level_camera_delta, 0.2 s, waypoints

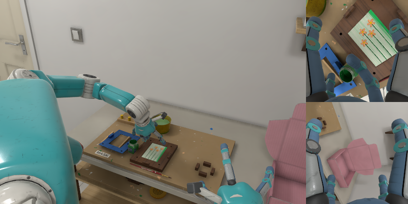R 178 410 416, 22 22 95, 91 -40 -12, 126, tips 0 -73 123, 72 0 123, 0 72 123, -72 0 123. L -11 672 915, 18 91 37, 90 0 -44, 126, tips 0 69 124, 73 0 123, 0 -73 123, 12 0 103. Base. Camera 771, 0 48 88, 100 -1 0

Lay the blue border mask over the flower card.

R499500500500500500500 L471500518492501505499t500500500m500500500r500500500
